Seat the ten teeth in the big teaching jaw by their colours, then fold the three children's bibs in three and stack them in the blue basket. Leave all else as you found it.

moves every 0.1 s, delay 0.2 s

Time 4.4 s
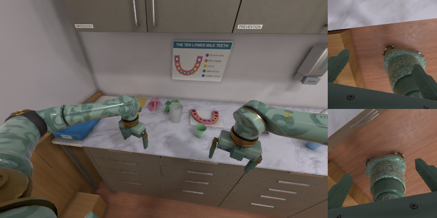C535 R558607313500600499589500455110e605532262 L466620347500600499589500454110e399563319 E527536

hold
E495511
E483536
E469566
E459588
E458590
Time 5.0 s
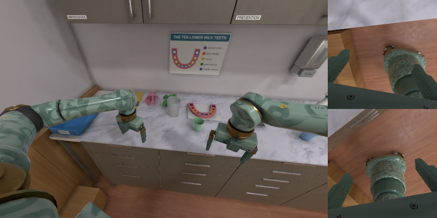C542 R554604318500600499592500460110e603530269 L459618346500600499591500459110e395560314 E524543

E468569
hold
hold
hold
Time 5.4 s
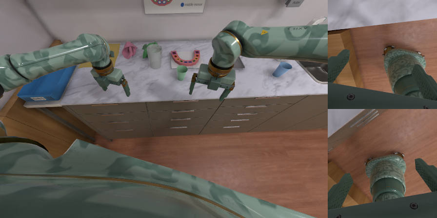C560 R540599329500600499597500474110e596525288 L442613343500600499596500474110e384555301 E516561

hold
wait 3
B501499501
B503497505
B505495510
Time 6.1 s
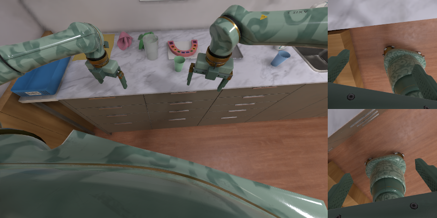C562 R539599330500600499597500475110e596525289 L441613342500600499597500475110e383555300 E515562

R501500500 B508493516
L500500500 B511490521
B514487526
B517485530
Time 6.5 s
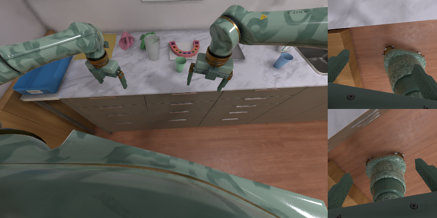C562 R539599330500600499597500475110e596525291 L442613343500600499597500475110e383555300 E515562

B519483534
B521482537
B523480541
B525479545
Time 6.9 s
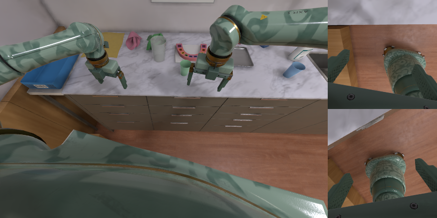C562 R539599330500600499597500475110e596525291 L441613342500600499597500475110e383555299 E515562

B526477548
B528476550
B529475551
B529476552
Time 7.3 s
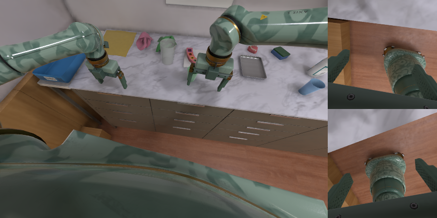C562 R539599330500600499597500475110e597525292 L441613343500600499597500475110e383555299 E515562

B529475553
B530475553
B530474553
B529475552
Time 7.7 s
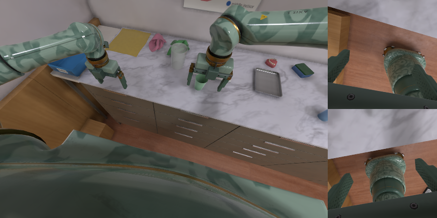C562 R539599330500600499597500475110e597525292 L442613342500600499597500475110e383555299 E515562

B528476551
B527477548
B526478546
B524479543
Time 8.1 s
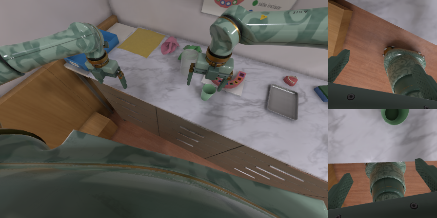C562 R539599330500600499597500475110e596525292 L441613342500600499597500475110e383555299 E515562

B522481540
R499499499 B520482536
B517484532
B515487528
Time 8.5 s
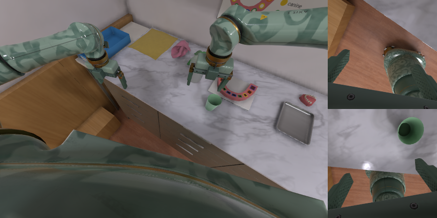C562 R539599330500600499597500475110e596525291 L441613342500600499597500475110e383555299 E515562

L500499499 B513489523
B510491518
B507493513
B504496508
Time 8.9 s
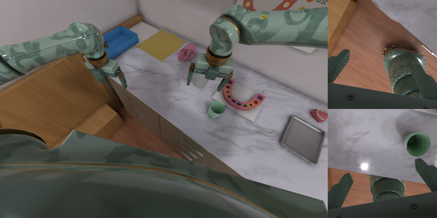C562 R539599330500600499597500475110e596524289 L441613342500600499597500475110e383555300 E515562

hold
hold
hold
E491497
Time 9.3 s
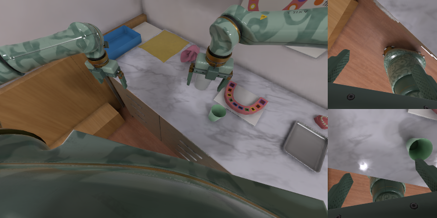C562 R539599330500600499597500475110e596524289 L441613342500600499597500475110e383555300 E515562

E467489
E434479
E401468
E377460
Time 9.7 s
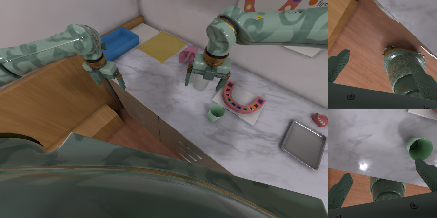C561 R536599331500600499598500479110e594525293 L437613340500600499598500478110e381555295 E513561

E365457
E369458
E388464
E421475
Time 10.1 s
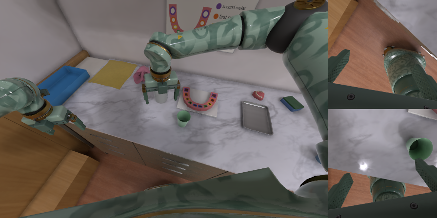C552 R490601335500600499597500525110e559527326 L398615299501600499597500524110e367558234 E486553

hold
hold
hold
hold
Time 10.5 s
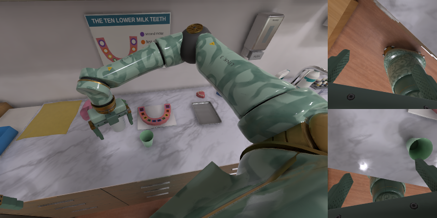C545 R451604321501600500579500561110e518529341 L381617252501600500580500561110e378560179 E463545

hold
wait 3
B499498500
B498495500
B497493500
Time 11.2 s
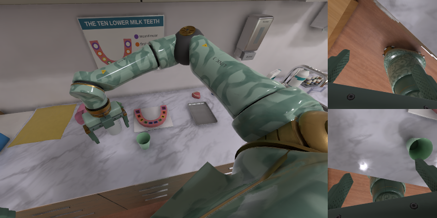C545 R450604320501600500578500562110e516529341 L380617250501600500579500562110e379560178 E462545

B496491500
B494489501
B493486501
B492484500
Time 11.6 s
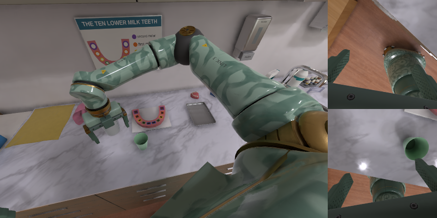C545 R450604320501600500578500562110e517529341 L381617250501600500579500562110e379560178 E462545

B491481500
B490480500
B489477500
B488475500
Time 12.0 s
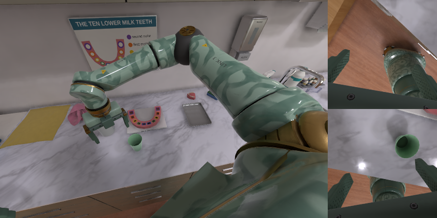C545 R450604320501600500578500562110e517529341 L381617250501600500579500562110e379560178 E462545

B486473500
B485471500
B485469500
B484467501
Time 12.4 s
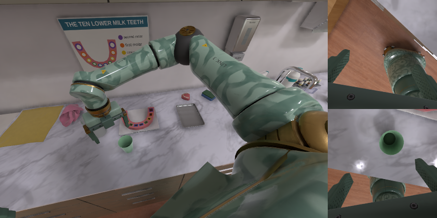C545 R450604320501600500578500562110e517529341 L380617250501600500579500562110e379560178 E462545

B482465501
B482463500
B481461500
B480460500
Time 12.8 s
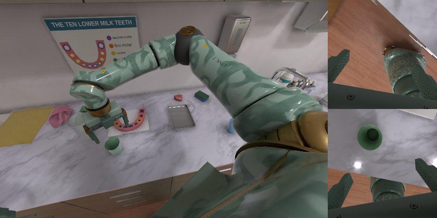C545 R450604320501600500578500562110e517529341 L381617250501600500579500562110e379560178 E462545

B479458500
B479456500
B478455501
B477454501
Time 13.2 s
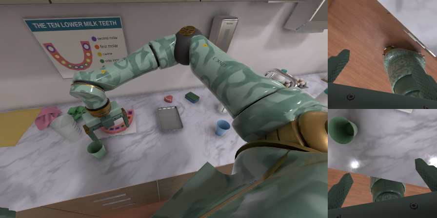C545 R450604320501600500578500562110e514529340 L381617250501600500579500562110e376560178 E462545

B476453500
B476451500
B476450500
B475449500
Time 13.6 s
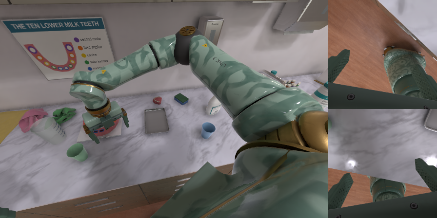C545 R450604320501600500578500562110e517529341 L381617250501600500579500562110e379560178 E462545

B474448500
B474447501
B474447501
B473447500
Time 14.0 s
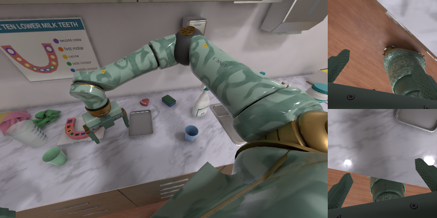C545 R450604320501600500578500562110e514529340 L381617250501600500579500562110e376560177 E462545

B473445500
B473445500
B473445501
B473445501
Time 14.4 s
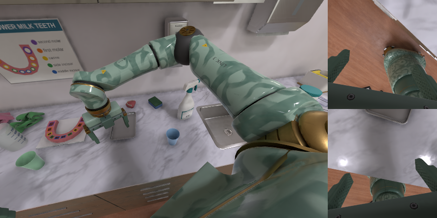C545 R450604320501600500578500562110e517529341 L381617250501600500579500562110e379560178 E462545

B473445500
B472445500
B472445500
B473444501
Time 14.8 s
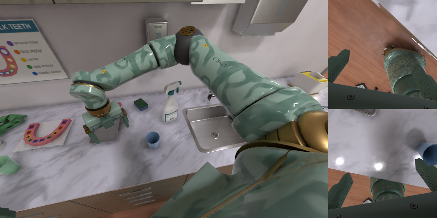C545 R450604320501600500578500562110e517529341 L380617250501600500579500562110e379560178 E462545

B473445501
B473446500
B473446500
B474447500
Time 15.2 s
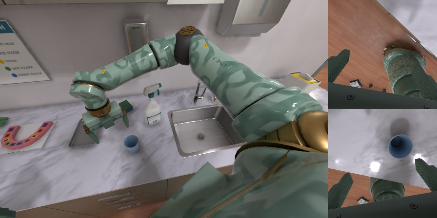C545 R450604320501600499578500562110e517529341 L381617250501600500579500562110e379560178 E462545

B474448501
B475448500
B475449500
B475450500
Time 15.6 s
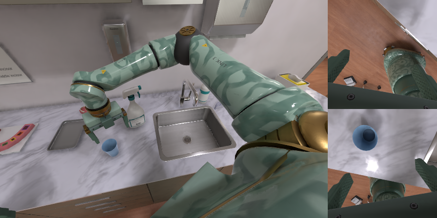C545 R450604320501600500578500562110e516529341 L380617250501600500579500562110e379560178 E462545

B476451501
B477453501
B477454500
B478456500
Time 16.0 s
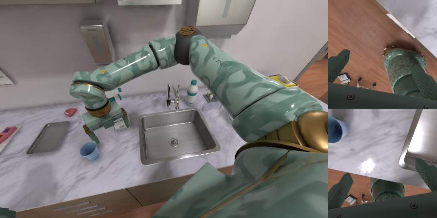C545 R450604320501600500578500562110e516529341 L380617250501600500579500562110e379560178 E462545

B479457500
B479458501
B480460500
B481462500
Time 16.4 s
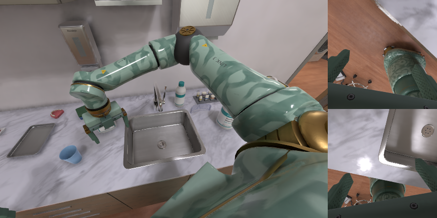C545 R450604320501600500578500562110e516529341 L380617250501600500579500562110e379560178 E462545

B482463500
B483465501
B484467500
B485469500
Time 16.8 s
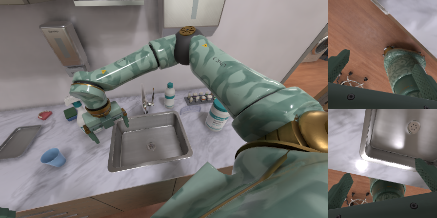C545 R450604320501600500578500562110e516529341 L380617250501600500579500562110e379560178 E462545

B486471500
B487474500
B487476500
B489478500
